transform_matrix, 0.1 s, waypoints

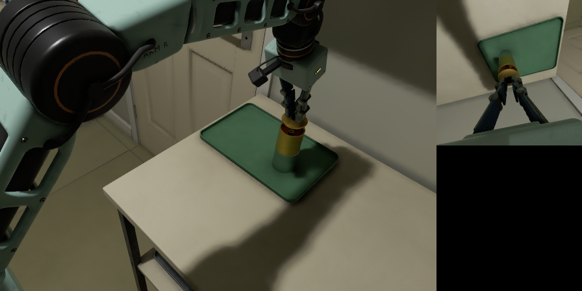R 691 -44 183, 35 1 -94, -1 100 0, 14. Base. Camera 141 -326 629, 54 49 -69, 71 -70 5
matrix: -0.938 -0.009 0.345 0.691 -0.007 1.000 0.007 -0.044 -0.345 0.005 -0.938 0.183; gripper: 0.014
base: 0.000 0.000 0.000

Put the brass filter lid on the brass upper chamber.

matrix: -0.939 -0.009 0.344 0.691 -0.008 1.000 0.005 -0.043 -0.344 0.002 -0.939 0.180; gripper: 0.009
